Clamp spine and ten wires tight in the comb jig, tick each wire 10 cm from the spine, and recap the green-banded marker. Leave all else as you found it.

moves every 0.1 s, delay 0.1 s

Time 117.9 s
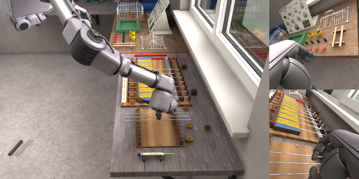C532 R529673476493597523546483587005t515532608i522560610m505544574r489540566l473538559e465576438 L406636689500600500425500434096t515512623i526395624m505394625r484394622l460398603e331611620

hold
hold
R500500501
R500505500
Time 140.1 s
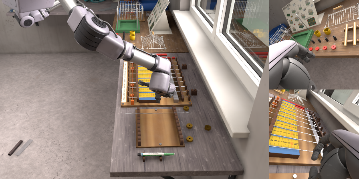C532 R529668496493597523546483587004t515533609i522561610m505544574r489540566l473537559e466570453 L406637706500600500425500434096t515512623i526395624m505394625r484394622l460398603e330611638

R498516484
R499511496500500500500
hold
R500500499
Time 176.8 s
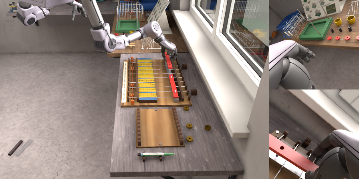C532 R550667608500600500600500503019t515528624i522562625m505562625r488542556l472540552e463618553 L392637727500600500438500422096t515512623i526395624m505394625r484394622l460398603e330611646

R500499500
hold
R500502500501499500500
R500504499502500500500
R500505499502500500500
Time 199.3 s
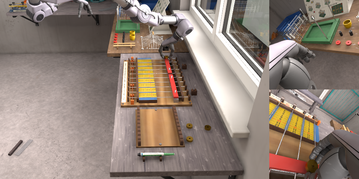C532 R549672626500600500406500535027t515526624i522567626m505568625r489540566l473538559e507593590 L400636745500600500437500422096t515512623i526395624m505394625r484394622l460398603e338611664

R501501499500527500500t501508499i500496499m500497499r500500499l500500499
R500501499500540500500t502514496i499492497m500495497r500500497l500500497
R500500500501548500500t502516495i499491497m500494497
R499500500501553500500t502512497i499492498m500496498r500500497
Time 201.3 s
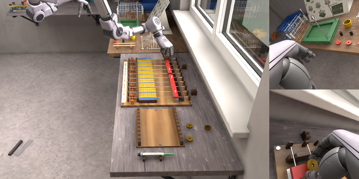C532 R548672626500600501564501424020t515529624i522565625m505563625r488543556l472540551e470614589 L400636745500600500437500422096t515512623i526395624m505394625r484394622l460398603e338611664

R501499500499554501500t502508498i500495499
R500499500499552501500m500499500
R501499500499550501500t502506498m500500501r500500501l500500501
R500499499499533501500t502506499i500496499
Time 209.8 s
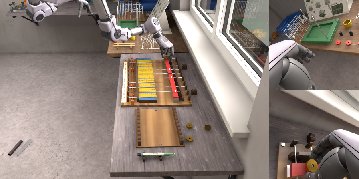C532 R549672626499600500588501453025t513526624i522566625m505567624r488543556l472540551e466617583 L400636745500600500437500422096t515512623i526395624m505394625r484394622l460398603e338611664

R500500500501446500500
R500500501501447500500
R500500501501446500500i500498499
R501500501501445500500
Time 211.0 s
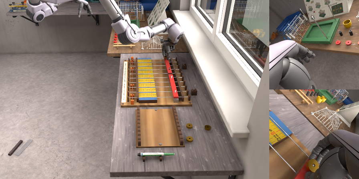C532 R549672626501600499467501594025t514526624i522566625m505566624r488543556l472540551e494608559 L400637745500600500437500422096t515512623i526395624m505394625r484394622l460398603e338611664

R500499501500449501500
R500499500499452501500
R499498500499465502500
R499497501499483501500
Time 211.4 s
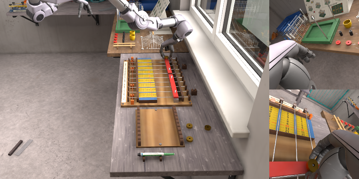C532 R549672626501600501411501545025t514526624i522566625m505566624r488543556l472540551e505597584 L400637745500600500437500422096t515512623i526395624m505394625r484394622l460398603e338611664

hold
hold
R500500501500501501500i500501501m500501501r500499502l500499502
R500500501500503501500t501503501i500498501m500498501r500497510l501497509
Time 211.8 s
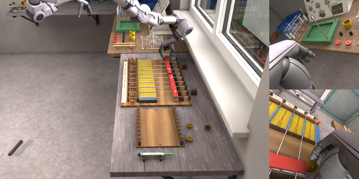C532 R549672626501600500405501531024t514526624i522566625m505566624r488543556l472540551e507593590 L400637745500600500437500422096t515512623i526395624m505394625r484394622l460398603e338611664

R500500500500507500500t501506499i500499500m500499500
R500501499500517500500t502519495i499491497m500491497r500499505l500499504
R500501499500528500500t503528489i499487495m500488494r500501497l500501498
R499501499500540500500t503522492i499488496m500491496r500500497l500500497
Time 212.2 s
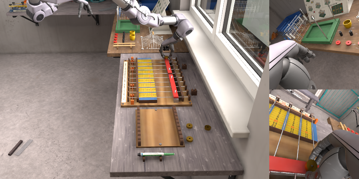C532 R549672626500600500410500543021t514529624i522565625m505564625r489540565l473537559e506596586 L400636745500600500437500422096t515512623i526395624m505394625r484394622l460398603e338611664

R499500499500549500500t504520494i499489497m500492497r500500497l500500498
R499500500501552500500t504518495m500493498r500500497l500500498
R498500500501554500500t504516495i499490497l500500498
R498500500501554500500t503514496i499492498m500494498r500501497l500501498
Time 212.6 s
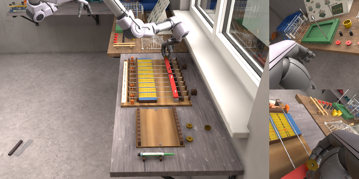C532 R549672626500600499456501590019t514530624i522565625m505563624r489541560l473538555e497607563 L400636745500600500437500422096t515512623i526395624m505394625r484394622l460398603e338611664

R498500500501555499500t503512496i499493498m500495498r500501497l500501498
R499500500501554499500t503510498i499494499m500496499l500501498
R499500501501555499500t503509498m500497499r500501498l500501498
R499500501501553499500r500501499
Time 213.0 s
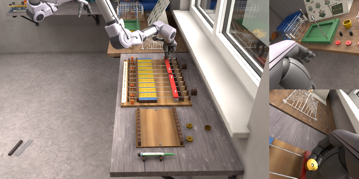C532 R549672626500600499534501594019t514530624i522565625m505563625r488542557l473539553e481614552 L400637745500600500437500422096t515512623i526395624m505394625r484394622l460398603e338611664

R499500501500553499500t502508498l500501499
R499501501500554499500i500495498m500497499l500501499
R499501501500554499500t502507498m500498499
R500500501499554499500t502506499i500496499
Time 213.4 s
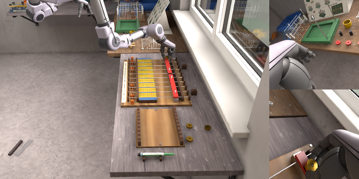C532 R549672626499600500591501541020t515529624i522565626m505563625r488543556l472540551e466619562 L400637745500600500437500422096t515512623i526395624m505394625r484394622l460398603e338611664

R500500501499555499500t502507498i500495499r500500501l500500501
R500500501499554499500t501511498i499493499m500497499
R501500501499553500500t502511497
R501500501499555500500r500500499
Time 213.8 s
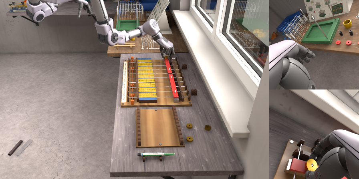C532 R548672626500600501593500464020t515529624i522565625m505563624r488543556l472540551e465618579 L400637745500600500437500422096t515512623i526395624m505394625r484394622l460398603e338611664

R501500501499554500500t502510497i500495498l500500499
R501500500499555500500t502509498i500496499m500498500
R501500500499554500500t503508499
R501499500499553501500t503509498m500498499
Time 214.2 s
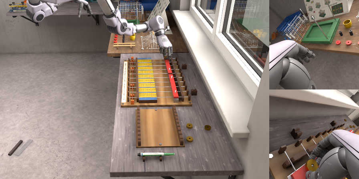C532 R548672626500600501538501408020t514529624i522564625m505563624r488543556l472540551e477609597 L400637745500600500437500422096t515512623i526395624m505394625r484394622l460398603e338611664

R501499500500549501500
R501499499500533500500t503508498m500498499
R500499499499513500500t503507498
Rr500500501l500500501
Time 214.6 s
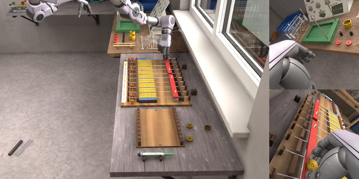C532 R549672627501600500474501403020t514529624i522565626m505563625r488543555l472540551e493593609 L400636745500600500437500422096t515512623i526395624m505394625r484394622l460398603e338611664

Ri500496499
Rt501506499i500497499m500499500
R501500499500498500500t501502500i500499500
R501500499500494500500t500499500i500501500m500501500r500500499l500500499
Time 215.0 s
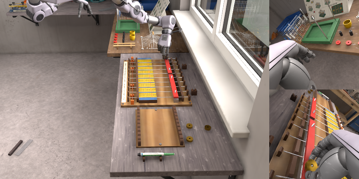C532 R548672626500600500472500404020t515528624i522565626m505563625r488543556l472540552e494592610 L400636745500600500437500422096t515512623i526395624m505394625r484394622l460398603e338611664

R500500499500484500500
R500500500500474500500i500501500m500501500
R500501500500463500500t500499500i500501500m500501500
R500501500500453500500t500498500i500502500m500503500
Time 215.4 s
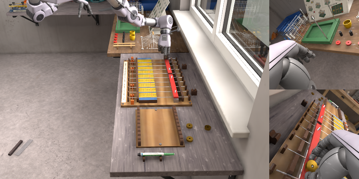C532 R549672626500600500495500400024t515527624i522566626m505564625r488543555l472540551e488599606 L400637745500600500437500422096t515512623i526395624m505394625r484394622l460398603e338611664

R499500500500448500500i500502500
R499500500500447500500
R500501500500447500500i500501500r500499503l500499502
R500501500500446499500t500501500m500501500r500498506l501498505
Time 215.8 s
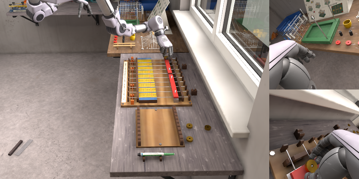C532 R549672626499600500563500423028t515525624i522568626m505567625r488543555l472540551e472613592 L400637745500600500437500422096t515512623i526395624m505394625r484394622l460398603e338611664

R500500500501447499500r500498508l501497506
R500500500501446500500l500498505
R501500500501446500500r500499504l500500504
R501500500501445500500r500500503
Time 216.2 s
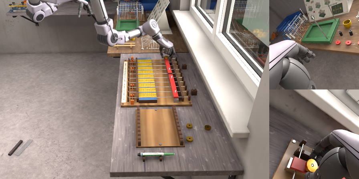C532 R548672626500600499600500491028t515526624i522569626m505568625r489540563l473537557e463619574 L400637745500600500437500422096t515512623i526395624m505394625r484394622l460398603e338611664

R500500500501447500500r500500502
R500500501501447501500l500500501
R501500501501448501500
R501499501501447501500
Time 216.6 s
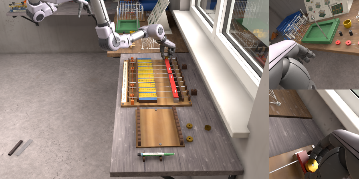C532 R548672626500600498575501566028t515526624i522569626m505568625r489540566l473538559e470618557 L400637745500600500437500422096t515512623i526395624m505394625r484394622l460398603e338611664

R501499500501446501500
R501499501501446502500
R501499501501447502500
R500499501501446502500
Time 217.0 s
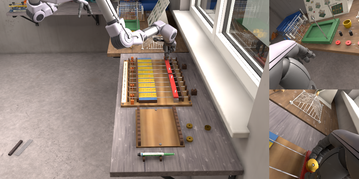C532 R549672626502600498506501600027t515526624i522569626m505568625r489540566l473538559e486612553 L400637745500600500437500422096t515512623i526395624m505394625r484394622l460398603e338611664

R500499501500446502500
R501499501500447502500
R500499501500449502500
R500499501499452501500
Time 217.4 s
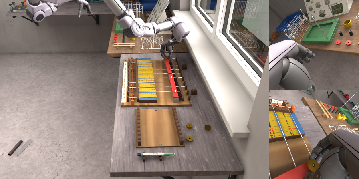C532 R549672626502600500432501573027t515526624i522569626m505568625r489540566l473538559e501604571 L400637745500600500437500422096t515512623i526395624m505394625r484394622l460398603e338611664

R499498501499465501500
R498497502499484502500m500501501
hold
hold
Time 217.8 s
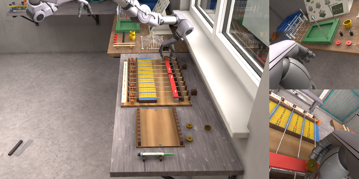C532 R549672626501600501405500532028t515526624i522569626m505568625r489540566l473538559e507593590 L400636745500600500437500422096t515512623i526395624m505394625r484394622l460398603e338611664

hold
hold
hold
R499500500
hold
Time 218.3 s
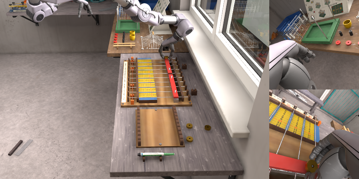C532 R549672626500600500405500532028t515526624i522569626m505569626r489540566l473538559e507592591 L400637745500600500437500422096t515512623i526395624m505394625r484394622l460398603e338611664

hold
hold
R500500500500503500500i500497500m500497500
R500500500500507500500t500501500i500498500m500499500
